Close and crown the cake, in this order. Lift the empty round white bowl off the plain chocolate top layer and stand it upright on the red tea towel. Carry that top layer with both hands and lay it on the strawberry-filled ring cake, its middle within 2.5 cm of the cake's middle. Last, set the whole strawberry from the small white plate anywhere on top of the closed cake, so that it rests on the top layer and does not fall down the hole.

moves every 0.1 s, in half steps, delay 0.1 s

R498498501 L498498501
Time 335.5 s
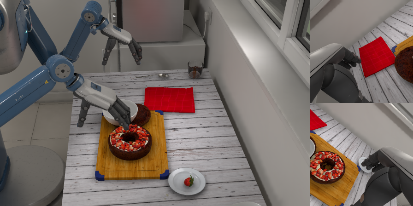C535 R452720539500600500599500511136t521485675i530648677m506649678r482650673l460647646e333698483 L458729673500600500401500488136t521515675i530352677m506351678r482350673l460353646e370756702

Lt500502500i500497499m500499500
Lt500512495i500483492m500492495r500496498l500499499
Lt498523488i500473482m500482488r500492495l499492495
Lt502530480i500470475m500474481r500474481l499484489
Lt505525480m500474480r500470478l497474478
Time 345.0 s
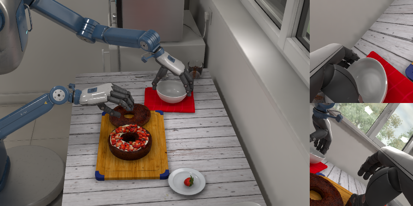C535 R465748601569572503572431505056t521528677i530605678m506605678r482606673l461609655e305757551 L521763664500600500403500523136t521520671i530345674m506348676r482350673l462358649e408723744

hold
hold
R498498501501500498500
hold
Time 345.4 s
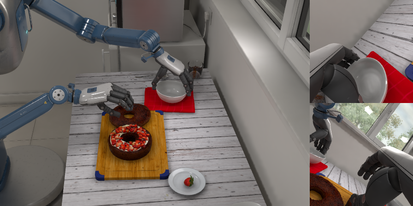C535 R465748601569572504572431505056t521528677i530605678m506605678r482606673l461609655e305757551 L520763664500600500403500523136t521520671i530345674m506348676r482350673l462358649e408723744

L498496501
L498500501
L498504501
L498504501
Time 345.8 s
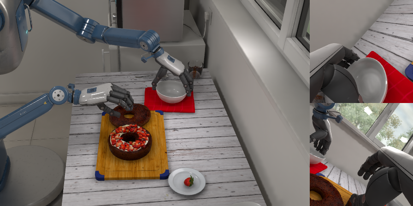C535 R465748601570572504572430504056t521528677i530605678m506605678r482606673l461609655e304757551 L520764664500600500403500523136t521520671i530345674m506348676r482350673l462358649e408723744

L498504501
L498494501
hold
hold
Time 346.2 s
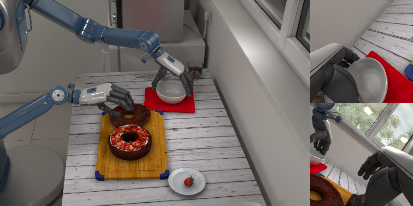C535 R465748601570572504572430504056t521528677i530605678m506605678r482606673l461609655e304757551 L520764664500600500403500523136t521520671i530345674m506348676r482350673l462358649e408723744

hold
L498496501
hold
Re509498488
Re517492467 Lt501495501i499507502m501503500
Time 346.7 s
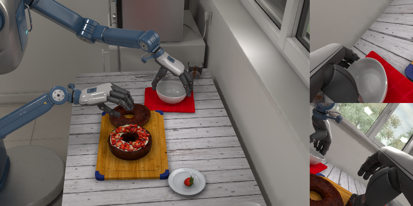C535 R465748601570572504572430504056t521528677i530605678m506605678r482606673l461609655e304757551 L520764664500600500403500523136t521520671i530345674m506348676r482350673l462358649e408723744

Re524488450
Re527484445
Re529482444
Re531480444
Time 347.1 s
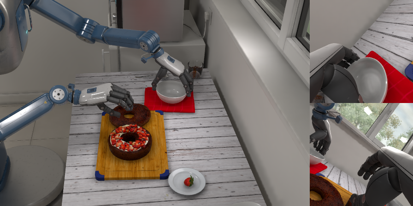C535 R465748601570572504571430504056t521528677i530605678m506605678r482606673l461609655e308755543 L520764664500600500403500523136t522520671i530345673m506348675r482350673l462358649e408723744

Re533478445
Re535476445
R498498501e537476446
Re540474444
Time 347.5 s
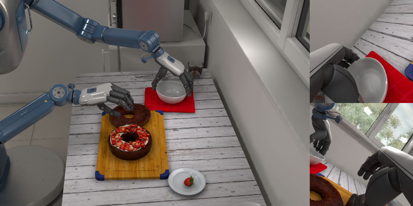C535 R465748601570571504571430504056t521528677i530605678m506605678r482606673l461609655e313750531 L520764664500600500403500523136t522520671i530345673m506348675r482350673l462358649e408723744

Re542472445
R493500502e535474455 L498498501t497496501i499505502m500502500l499496498
R473506516499500496500e494492490 Lt500499500i500502500m500501500l500499499
R452512531500500492500 Lt500501500i500500499m500499500l500501500
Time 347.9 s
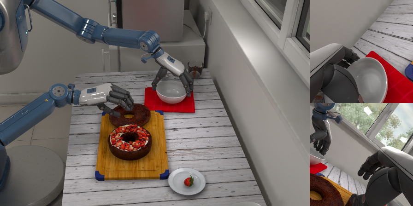C535 R465748601570571504571430504056t521528677i530605678m506605678r482606673l461609655e320744521 L520764664500600500403500523136t522520671i530345673m506348675r482350673l461358649e408723744

R441516536501500490500 L497496503i500499500r500499499l501500500
R439516535501500490500 Lt500501499i500499499m500499499r500498499l499496498
R439518534501500490500e419508555 Lt498500499i500499499m500499498
R440520532501500490500e419502555 L500494500t507503498i500497498m500497498r500496498l499495498
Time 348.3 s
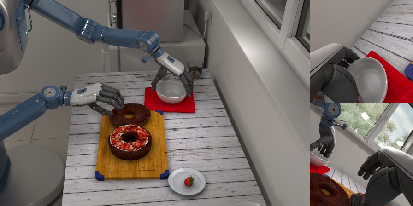C535 R454751607575566504566425504056t521528677i530605678m506605678r482606673l461609655e304747529 L520764664500600500403500523136t522522670i530343672m506346675r482349672l462359649e408723744

R440520532501500490500e419498557 L500474500t504509495i500492494m500491494r500491495l499492496
R442520532501500490500e423494558 L498450501t500514494i500489492m500487491r500488492l500492495
R447524529502500492500e435492551 L498434501t495515493i500488491m500488491r500487490l500489493
R456528526502500494500e453492537 L498434501t497509496m500491493r500493493l500489492
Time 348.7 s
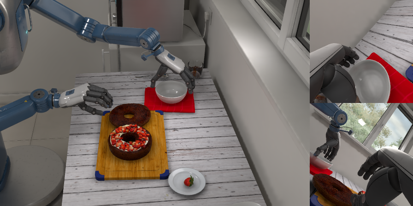C535 R441755614580560503560420503056t521528677i530605678m506605678r482606673l461609655e286746541 L520759664500600500403500523136t525531665i530336666m506337668r482340667l461352645e409721744

R475518516501500496500 L499458502t498504498i500497497r500491493l500489492
R492506506 Ll498487489
Lm500499500
L498498499
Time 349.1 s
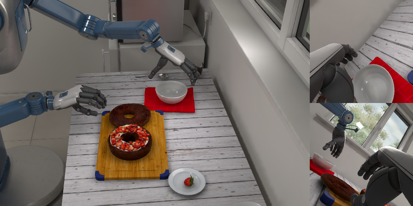C535 R435758617582557504557418503056t521528677i530605678m506605678r482606673l461609655e279744546 L520750664500600500403500523136t522540662i530328661m506329662r482330658l462341637e411718745

R498498499
Ll500499499
R498508501 L492494492501498504500t500496502i500503503m500503503r500503503l501505505
R499524504 L484492475503496513500t500492504i500506506m500507506r500507506l501508508
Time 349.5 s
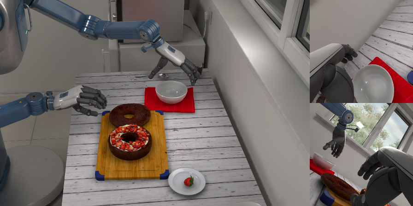C535 R436759617582558504558418503056t521528677i530605678m506605678r482606673l461609655e279744546 L520750664500600500403500523136t521540661i530329661m506328662r482327657l459332629e412718745

R501532504501500498500 L474490458503496519500t500489506i500509508m500510508r500510508l501511509
R504530501 L470490449505496522500t500491505i500511508m500511508r500511508l500510508
R504520501 L469490446504494524500t500494503i500511507m500511507r500511507l500509506
L467488446506494524500t501496502i500511507m500511507r500511507l499507505
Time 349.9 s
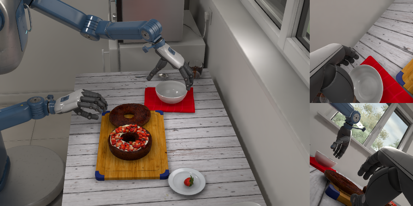C535 R436765617582557504557418502056t521528677i530605678m506605678r482606673l461609655e280745546 L515749656487599501403487520136t521530667i530338669m506338670r482338665l461346641e416715736

R498500501 L467488446506496524500t500496502i500511506m500511505r500511505l500507504
L467488446504496524500t500494504i500511505m500511503r500511503l499505503
L466490448504496524500t500492505i500511502m500510501r500510501l500507504e526460443
L466490448504494524500t500490505i500510501m500510500r500510500l500505503e531444454
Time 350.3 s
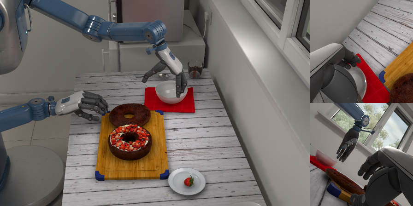C535 R437766617582557504557418502056t521528677i530605678m506605678r482606673l461609655e281745546 L508747644469595503406468515136t521523671i530352677m506353678r482352672l460356647e421710722

L468488448504494524500t500489504i500510500m500510500r500510500l500505502e534434457
L468490448504494524500t500489502i500509500m500511500r500511500l500505502e531434454
L470492451504494524500t500491501i500510500m500511500r500511500l500506502e525436451
R498498501 L470496451502494523500t500492500i500510500m500511500r500510500l500505502e520440447
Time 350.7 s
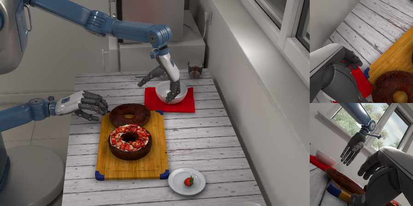C535 R437766617582557504557418502056t521528677i530605678m506605678r482606673l461609655e281745546 L500746632451587505414451510123t521510677i530366678m506366678r482366673l461367653e427697713

L472510457503496519500t500492500i500510500m500510500r500510500l499505501e511454449
L478528467502496515500t500490500i500510500m500510500r500510500l499506500e504472453
L485540479500496508500t500490500i500510500m500510500r500505500l499508500e504484468
L494540492499498504500t500489500i500504500m500505500r500505500l500506499e500490485
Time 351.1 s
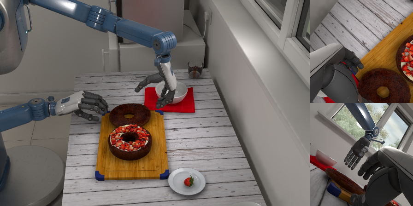C535 R437766617582557504557418502056t521528677i530605678m506605678r482606673l461609655e281745546 L494748622437578505423437506098t521498677i530380678m506380678r482380673l461377656e430688702

L498528501t500489500i500504500m500504500r500505500l500501499e501494496
L499512504t500489500r500504500l500501500
Lt500497500i500503500
Lt501487499i500509499m500504499
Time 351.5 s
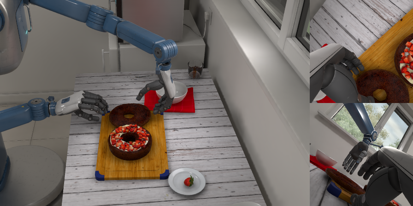C535 R437766617582557504557418502056t521528677i530605678m506605678r482606673l461609655e281746546 L493755621435576505424435505079t521486677i530385678m506386678r483385673l461382655e431686701

Lt500498500i500501500m499500500
Lt500495500i500501500m499500500
Lt499503500i500495500m500498500
R499500504 Lm500499500
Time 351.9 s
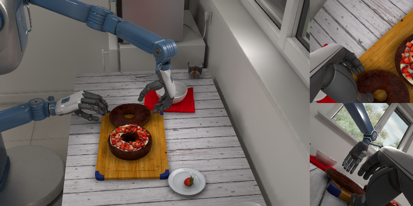C535 R437766617582557504557418502056t521528677i530605678m506605678r482606673l461609655e281746546 L493755621436576505424436505068t522478677i530390678m505388678r483386673l461383655e431686701

L497498503t500502500
hold
L498498501
hold
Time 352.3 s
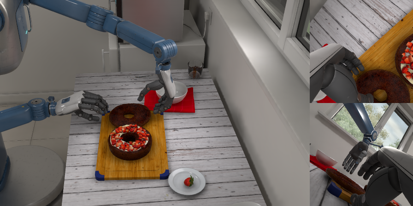C535 R437766618582557504557418502056t521528677i530605678m506605678r482606673l461609655e281746546 L493755621436577504424436505072t521480676i530387678m505387677r483386673l461383655e431687702

hold
R498502501
R498506501
R498508501
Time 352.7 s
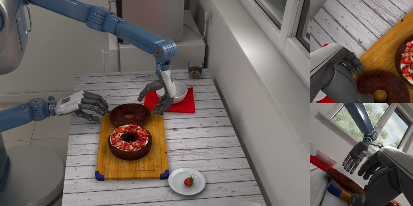C535 R437766618582557504557418502056t521528677i530605678m506605678r482606673l461609655e281746546 L493755621436577505424436505072t521480676i530387678m505387677r483386673l461383655e431686701

R498508501
R498508501
R498506499
R500506500
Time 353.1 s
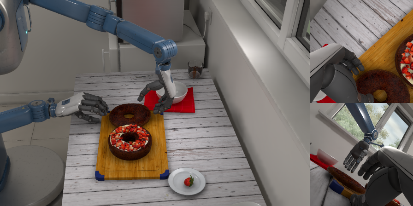C535 R437768618582557504557418502056t521528677i530605678m506605678r482606673l461609655e281746546 L493755621436577505424436505072t521480676i530387678m505387677r483386673l461383655e431686701

R499506502
R498508501
R498498501
hold
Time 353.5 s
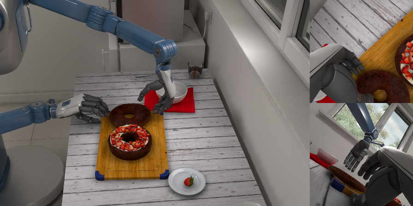C535 R437770617582557504557418502054t521530676i530605678m506605678r482606673l461609655e282746545 L493755621436577505424436505072t521480676i530387678m505387677r483386673l461383655e431686701

Rt500497500
hold
hold
hold
R498498501 L498512501e500496494
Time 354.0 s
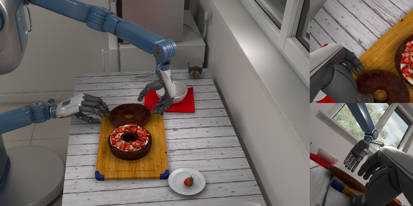C535 R437770617582557504557418502055t521528676i530605678m506605678r482606673l461609655e282746546 L493755621436577505424436505072t521480676i530387678m505387677r483386673l461383655e431686701

Rt500498501 L498526501e500494492
L497532503e502490492
L499526502e502488494
L499512502e500496494
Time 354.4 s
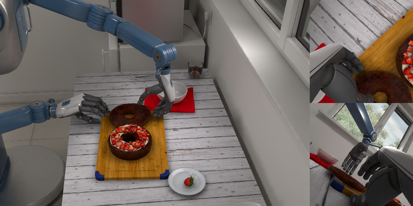C535 R437770617582557504557418502056t521528677i530605678m506605678r482606673l461609655e282746546 L493761621435576505424435506072t521480676i530387678m505387677r483386673l461383655e431685701

Le499498496
L498498501
hold
Rt500497500
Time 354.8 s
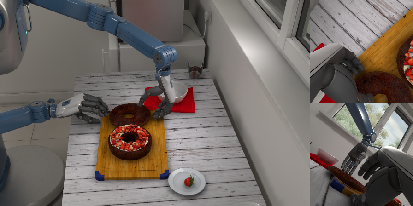C535 R437770617582557504557418502055t521528677i530605678m506605678r482606673l461609655e282746546 L493762621436576505424435505072t521480676i530387678m505387677r483386673l461383655e431684701

L498500501
L497504503
L497506503
L498506501
L498506501
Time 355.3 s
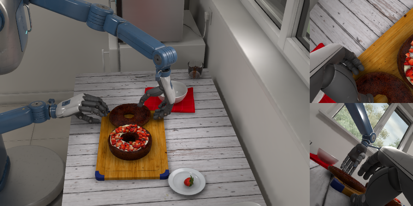C535 R437770617582557504557418502055t521528677i530605678m506605678r482606673l461609655e282746546 L493764621436576505424436505072t521480676i530387678m505387677r483386673l461383655e431685701

Rt500497500 L498506501
L498506501
L497496503
L495496503
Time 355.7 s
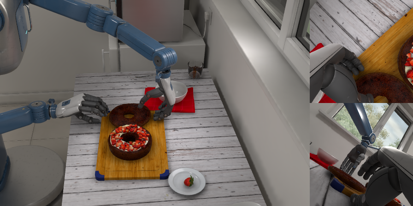C535 R437770617582557504557418502056t521528677i530605678m506605678r482606673l461609655e282746546 L493765621436577505424436505071t521480676i530388678m505389677r483386673l461383655e431686700

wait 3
Lm501499501
L496496501500502500500
Rt500497500 L490496497500508500500
L483496493500512500500m500499500
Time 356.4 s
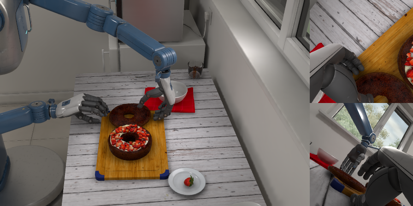C535 R437770617582557504557418502056t521528676i530605678m506605678r482606673l461609655e282746546 L493765621436577505423436506072t521480677i530387678m506387678r483386673l461383655e431686701

R498498501 L473496491e501494502
Rt499496500 L465496493m500500499e506488518
L459496499m500501500e505496528
Rt499497501 L453496504e501508533
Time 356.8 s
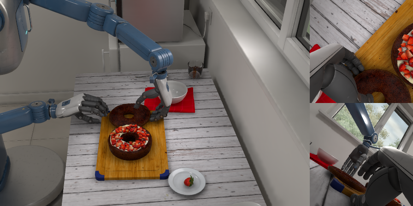C535 R437770617582557504557418502056t521528676i530605678m506605678r482606673l461609655e282746546 L488765619437577509424436509072t521480677i530387678m506386678r483386673l461383655e431685703

L452498508e499512535
L455498507
L472498505
Rt500497500
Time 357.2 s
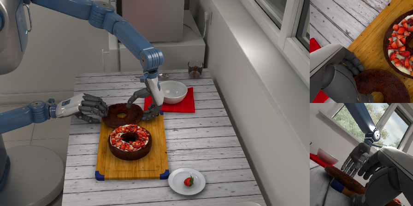C535 R437769618582557504557418502056t521528677i530605678m506605678r482606673l461609655e281746546 L480765620437577508423437510072t521480677i530387678m506387678r483386673l461383655e432686712

Lm499501499
hold
L493498502
L477498502
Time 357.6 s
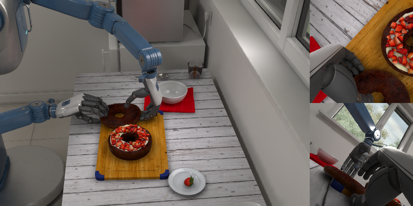C535 R437770617582557504557418502056t521528677i530605678m506605678r482606673l461609655e281746546 L478765620437577508424436510072t521480677i530387678m505387678r483386673l461383655e432687712

L462498502m500499500
L454496502m501500501
L455496505m501500501
L462498504
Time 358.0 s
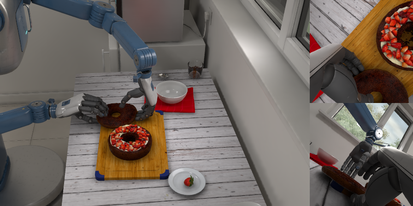C535 R437770617582557504557418502056t521528677i530605678m506605678r482606673l461609655e281746546 L471765620437577508424436510072t521480677i530387678m505386678r483386673l461383655e431688717

L466498503
L472498505e499502510
L476498504e500500506
hold
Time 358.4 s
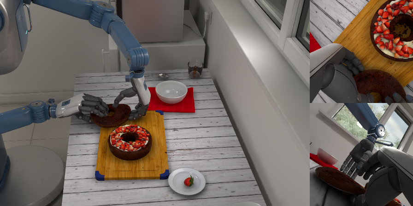C535 R437770617582557504557418502056t521528677i530605678m506605678r482606673l461609655e282746546 L464765620437577508423436510072t521480677i530387678m506386678r483386673l461383655e431690721

hold
hold
Ri500499500 L499496502m500502499l500499500
R498500501500496500500t500503500i500496500m500496500r500496500l500497500 L512488503t500496500i500504500m500505499r500504500l500503500
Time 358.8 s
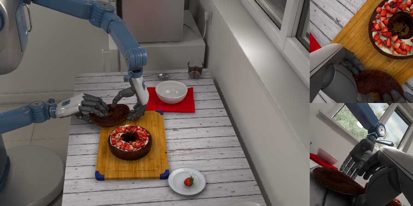C535 R437770617582557504557418502056t521528677i530605678m506605678r482606673l461609655e281746546 L463765621437577508424436510072t521480677i530387678m506386678r483386673l461383655e431690721

R498500501498490499500t500507500i500492500m500493500r500493500l500493500 L524482511500496500500t500495500i500505500m500505500r500505500l500504500
R498500499499488498500t500510500i500490500m500490500r500490500l500490500 L518486532499488498500t500495500m500504500r500505500l500504500
R496498499501488498500t500511500i500490500m500490500r500489500l500489500 L502494556499480496500t500501500i500499500m500499500r500504500l500504500
R495498503501490498500t500511500i500490500m500489500r500489500l500490500 L494498571500478494500t500497500i500502500m500501500r500505500l500507500
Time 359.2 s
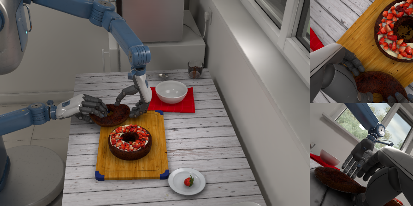C535 R436770617582557508556418506043t521533677i530597678m506598678r482599673l461602655e284745540 L466762623437577506423436507063t522476677i530391678m506391678r483391673l461386655e431688724

R493498502499490498500t500511500i500489500m500489500r500489500l500490500 L494500569500478494500t500499500i500501500r500501500l500500499e489502574
R494498500501488498500t500511500i500494500m500495500r500495500l500494500 L493502564501478496500t500499500i500500501m499500500l500500499e486502569
R495498497500488500500t500505500i500494500m500495500r500495500l500494500 L494506561501480498500t500496500i500502500m500501500l500499500e487504559
R497500497500488500500t500505500m500496500r500496500l500496500 L493518542501488498500t500499500i500501500m500501500
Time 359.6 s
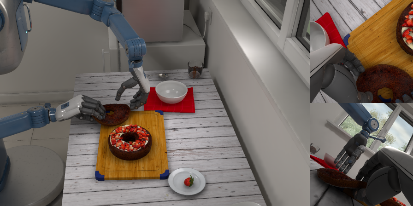C535 R435770618582555515554417510018t521546677i530585678m506585678r482586673l461589655e287741532 L465763637441580495420441493062t522475677i530391678m506392678r483393673l461389655e428689741

R496498499501490498500t500504499i500497499m500498500r500494500l500494500 L494528521500494500500t500498500i500502500m500501500
R496498499501490498500t501508498i500495499m500498499r500493500l500493500 L494530507t500501500i500501500m500501500
R496500499501488498500t501508498i500495499m500498499 L495524503
R494498498501488498500t500507498 L496514501
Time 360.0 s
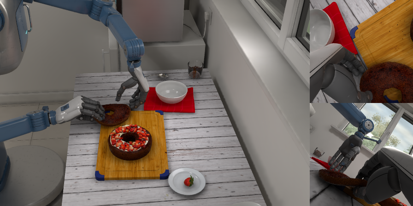C535 R435770618581555522553416515013t521549677i530583678m506583678r482579673l460582655e292738524 L464768642442581491420441488058t522473677i530393678m506393678r483393673l461390655e425692747

R494498498501488498500
R494498500501488498500l501499500
R496500499500490500500 L498496501
R496498499500490500500
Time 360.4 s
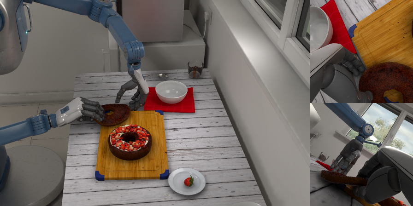C535 R434770618579553530550416519009t522551676i530581679m506582678r482577673l461579655e298733514 L464770642441581491420441488059t521473677i530394678m506393678r483393673l461390655e425693746

R496498499501488498500t500504499r500499500
R496498499
hold
Rt500503500i500497499
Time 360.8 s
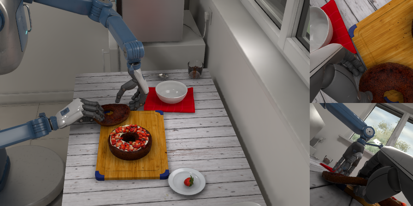C535 R434770617577553535548415522009t522551676i530581679m506582678r482576673l461579655e304729508 L464770642442581491420441488059t521473677i530394678m506393678r483393673l461390655e425693746

L497496503
Rt500503499
Rt500503499m500498500r500499500l500499500
L498498499
